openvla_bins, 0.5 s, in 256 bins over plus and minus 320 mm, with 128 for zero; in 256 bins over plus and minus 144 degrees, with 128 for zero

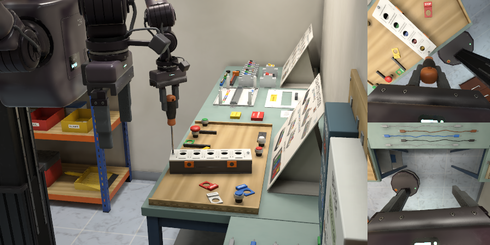R -115 8 796, 4 93 36, -14 36 -92, 110. L -44 -54 1502, 5 94 35, -83 23 -50, 31. Base. Camera 711, -4 -93 -35

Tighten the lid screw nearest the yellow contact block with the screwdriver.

128 128 128 128 128 128 255 130 128 128 130 180 148 50 128 128 128
